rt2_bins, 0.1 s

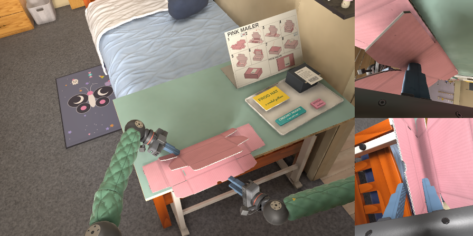R 637 8 22, 91 35 -21, 22 0 97, 30. L 856 164 48, -49 -66 -57, 80 -61 2, 0. Base. Camera 122 327 1129, 64 -17 -75, -36 -93 -10

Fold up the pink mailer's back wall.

0 127 126 125 128 123 128 185 128 128 127 128 128 128 255 128 128 128
